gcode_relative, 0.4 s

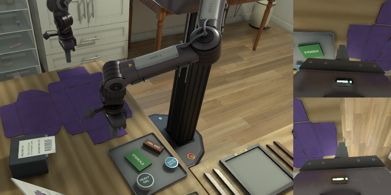R 498 -235 845, -1 0 -100, 1 -100 0, 0. L 496 329 845, 0 0 -100, 0 -100 0, 0. Base. Camera 788 1008 1623, -41 -66 -63, -88 48 7

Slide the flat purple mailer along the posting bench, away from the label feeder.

T1 G91 G1 X0.1 Y0.6 Z-27.2 A0.0 B0.1 C0.0 S0.0
T2 G91 G1 X0.7 Y-0.2 Z-27.0 A0.0 B0.0 C0.0 S0.5
